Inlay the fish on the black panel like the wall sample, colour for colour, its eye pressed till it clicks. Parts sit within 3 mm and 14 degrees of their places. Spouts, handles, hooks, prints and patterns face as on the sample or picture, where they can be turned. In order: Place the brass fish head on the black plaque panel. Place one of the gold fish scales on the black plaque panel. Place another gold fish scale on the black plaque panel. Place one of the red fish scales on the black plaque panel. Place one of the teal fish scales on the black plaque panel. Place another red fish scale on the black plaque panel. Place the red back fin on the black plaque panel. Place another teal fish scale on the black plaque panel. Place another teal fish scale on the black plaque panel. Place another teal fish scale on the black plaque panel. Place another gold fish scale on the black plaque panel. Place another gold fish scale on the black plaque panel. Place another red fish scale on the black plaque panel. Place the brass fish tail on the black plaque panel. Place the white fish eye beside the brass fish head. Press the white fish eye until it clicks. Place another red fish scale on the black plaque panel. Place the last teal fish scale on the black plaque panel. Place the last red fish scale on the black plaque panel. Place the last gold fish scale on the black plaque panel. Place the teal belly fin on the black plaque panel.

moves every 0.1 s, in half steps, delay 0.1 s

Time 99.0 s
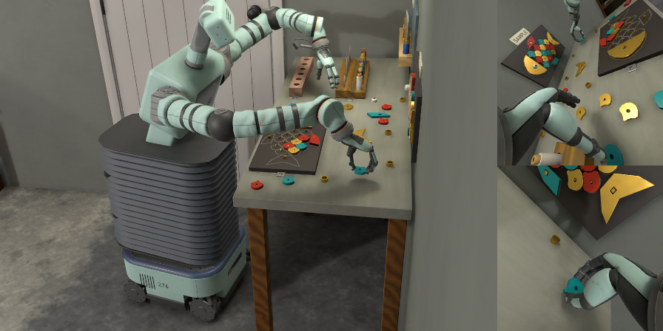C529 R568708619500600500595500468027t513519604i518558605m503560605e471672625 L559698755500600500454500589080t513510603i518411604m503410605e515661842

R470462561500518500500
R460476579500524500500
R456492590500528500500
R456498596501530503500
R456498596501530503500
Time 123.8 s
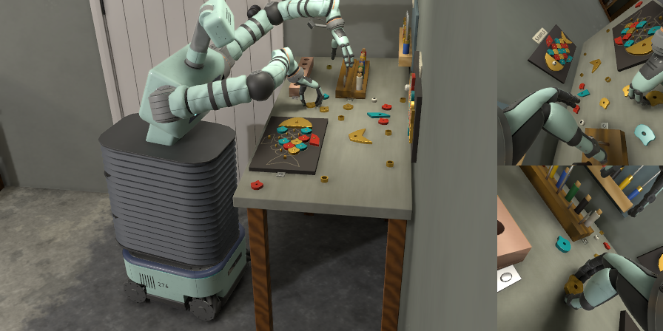C529 R544715749500600500600500500030t513518605i518560605m504561606e497666678 L573683765500600500454500589080t513510603i518411604m503410605e515655838

Rt500509498i499496499m500496499
hold
Rt501510498i500495499m500495499
R498500499
hold
R498494499
R498486499
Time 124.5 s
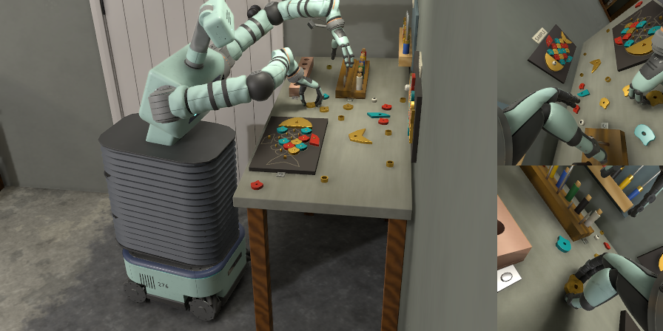C529 R544715749500600500600500500028t513519604i518559605m503561605e497666678 L573683764500600500454500589080t513510603i518411604m503410605e515655838

R498474499
R494466498
R492462488500498500500
R488460476500496500500
R481460456500490500500
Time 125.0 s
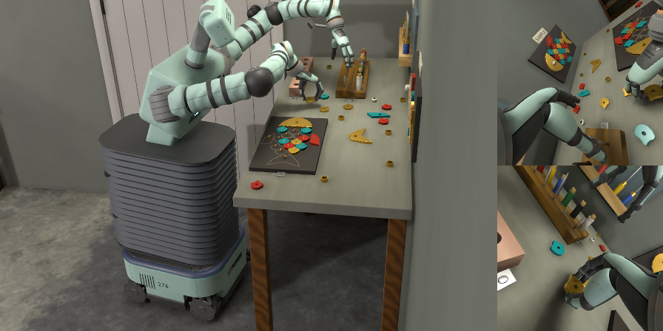C529 R543708748500600500600500501028t513519604i518559605m503561605e496663677 L573683765500600500454500589080t513510603i518411604m503410605e515655838

R473464438500486500500
R465476420500482500500
R461490407500478500500
R459496402502476501500
R459496402499476502500
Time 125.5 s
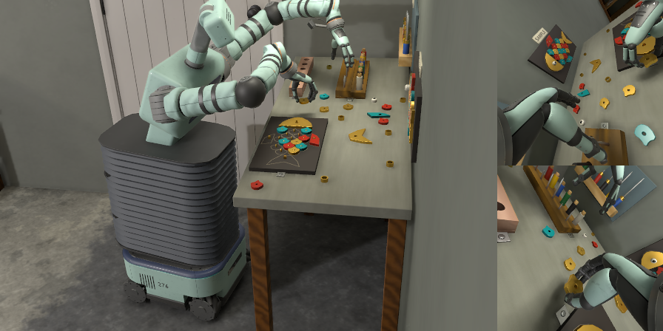C529 R535703728501600500599499517028t513519604i518559605m503561605e491661655 L573683764500600500454500589080t513510603i518411604m503410605e515655838

R459498402499478502500t499509498
R459498402499476502500
R459498402499476502500e427538413
R460498405499478502500
R464506413499480502500
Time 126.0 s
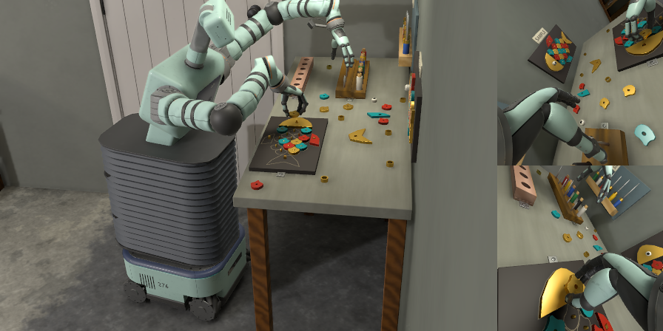C529 R525703701500600501592500538028t512519604i518559605m503561605e473669627 L573683764500600500454500589080t513510603i518411604m503410605e515655838

R469514426500484500500
R477516448500490500500
R486514469499494502500
R492508486
hold
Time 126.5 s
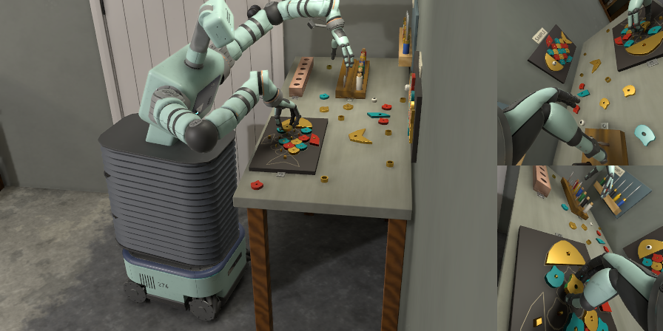C529 R519707686500600501587500549028t512519604i518559605m503561605e456675615 L573683764500600500454500589080t513510603i518411604m503410605e515655838

hold
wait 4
R499502502
R499508504500502500500t501509498
R497510501
R498508499
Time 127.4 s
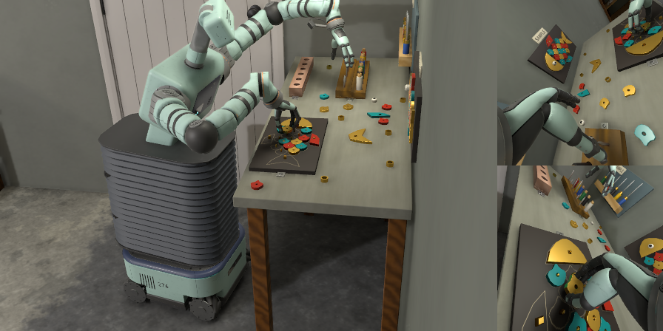C529 R519708687499600500588500548028t512519604i518559605m503561605e456676615 L573683764500600500454500589080t513510603i518411604m503410605e515655838

R498506499
R497506501
hold
R498500499t501507499i499497500m500496499
Rt500502500i500499500m500499500
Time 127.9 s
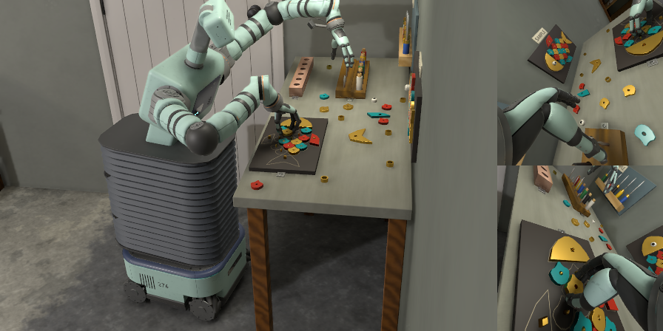C529 R519711687499600500588500548028t512519604i518559605m503561605e456677615 L573683764500600500454500589080t513510603i518411604m503410605e515655838

Rt500499500i500501500m500501500
Rt500499500
Rt500498500i500502500m500502500
Rt500498500i500503500m500503500
hold
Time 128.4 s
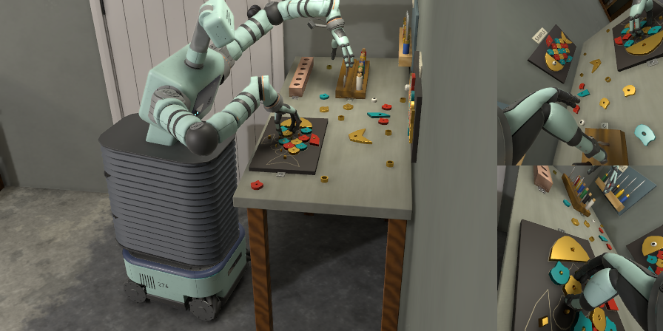C529 R519711686499600500588500548032t513517605i518560605m503562606e456677615 L573683764500600500454500589080t513510603i518411604m503410605e515655838

Rm500501500
Rt500499500i500501500
R496492500i500501500
R496486500
R498478499
R499470502
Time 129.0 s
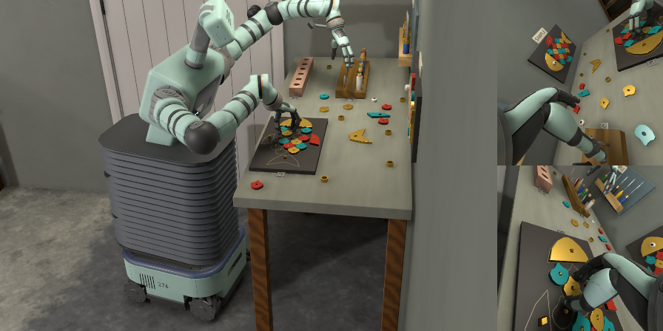C529 R518709687499600500588500548036t512515605i518563605m503564606e456676615 L573683764500600500454500589080t513510603i518411604m503410605e515655838

R503468508501502498500
R509472516499506497500t500498500i500502500m500501499
R520484531498510499500
R531494547500516500500m500501500
R543496564500522500500
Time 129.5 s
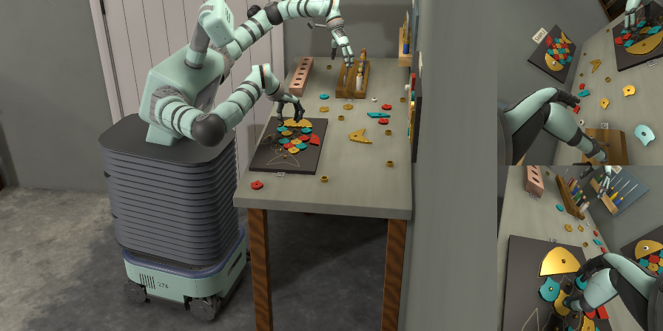C529 R522703692500600500591500542039t512514605i518565605m503565605e461672618 L573683764500600500454500589080t513510603i518411604m503410605e515655838

R551498578500526500500
R555498584501528498500
R555498584499528497500
R555496584499528497500
R555496584501528498500
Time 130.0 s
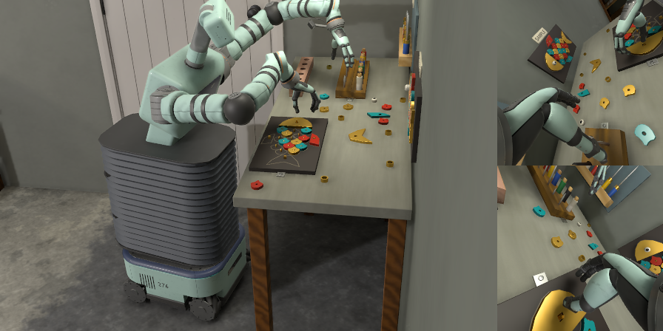C529 R537703713499600499598501518040t512513605i518565605m503565605e482666638 L573683764500600500454500589080t513510603i518411604m503410605e515655838

R556498582501528498500
R555502580501528496500
R546516570500524496500
R534528554501518498500
R523526535501512498500
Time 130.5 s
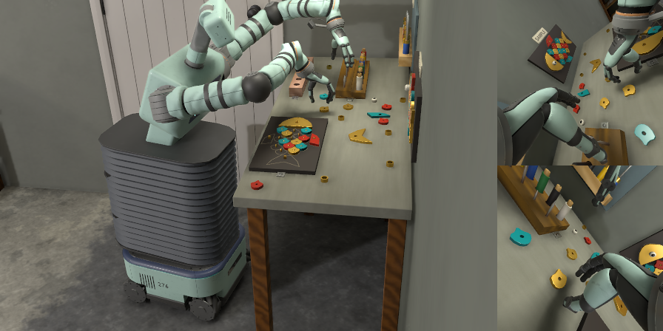C529 R552706734500600499600500494040t512513605i518565605m503565605e495663667 L573683765500600500454500589080t513510603i518411604m503410605e515655838

R512516520501508498500
R503506508
hold
R498498499501500498500
hold
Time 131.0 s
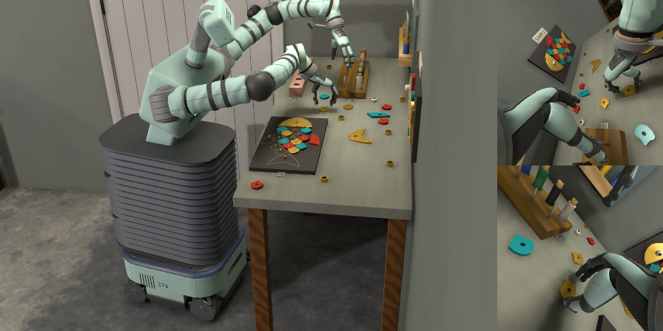C529 R555710738500600499599500489040t512513605i518565605m503565605e497665674 L573683764500600500454500589080t513510603i518411604m503410605e515655838

R496496499
R496496499
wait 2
R497504497502502501500
R496512494
R498518495500502500500
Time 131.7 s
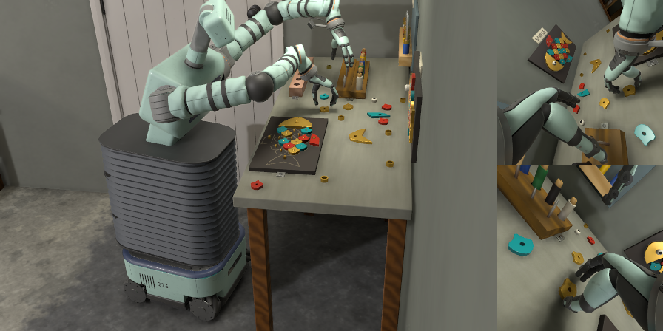C529 R555711738500600500599500488040t512513605i518565605m503565605e497665674 L573683765500600500454500589080t513510603i518411604m503410605e515655838

R497520497t500503500i500497500m500497500
R496516499t500506500i500495500m500495500
R498510499m500495500
Rt500505500i500496500m500495500
Rt500502500i500498500m500498500
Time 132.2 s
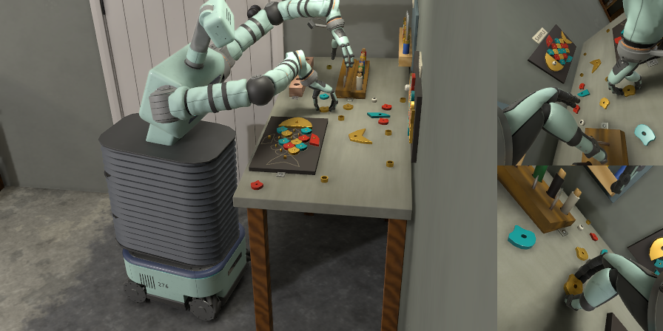C529 R555715738500600500599500487032t512517605i518561605m503561605e497668674 L573683764500600500454500589080t513510603i518411604m503410605e515655838

Rt501504499
Rt501508498i500497499m500498499
Rt501510498i500496499m500497499
Ri499495499m500496499
R496500499
hold
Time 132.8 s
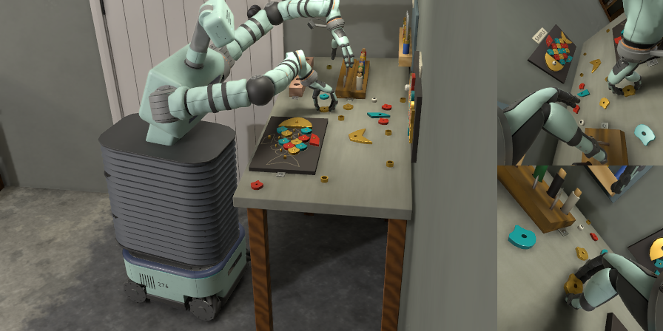C529 R555715738500600500599500487029t513519604i518559605m503561605e497668674 L573683764500600500454500589080t513510603i518411604m503410605e515655838

R498494499
R498486499
R496474499
R495466496
R492462493500498500500
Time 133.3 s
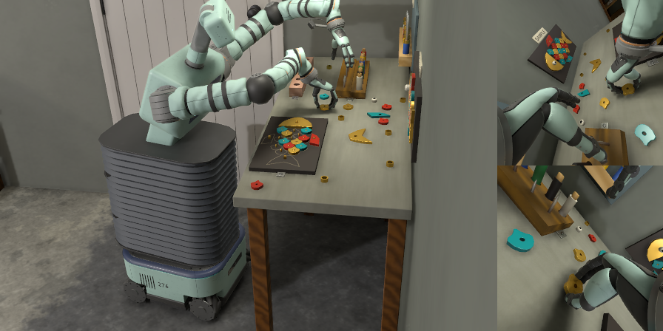C529 R555711737500600500599500487029t513519604i517559605m503560605e497666674 L573683764500600500454500589080t513510603i518411604m503410605e515655838

R490460483500494500500
R483460467500488500500
R474464451500484500500
R464476432502478501500
R457490419502472501500
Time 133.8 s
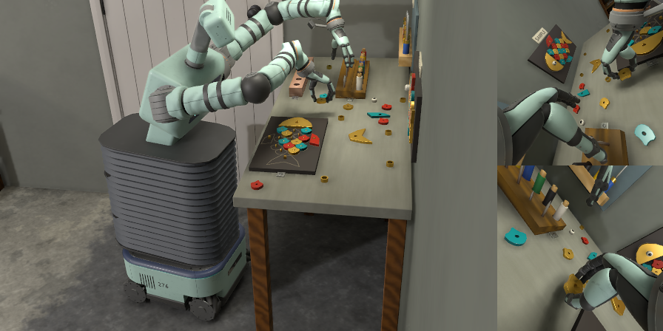C529 R551703729500600500600500498028t513519604i517559605m503560605e494662665 L573683765500600500454500589080t513510603i518411604m503410605e515655838

R455496411499470502500t499509498
R455496411499470502500
R455498413499470502500
R455498413499470502500e439536414
R455498411500470500500e433538420
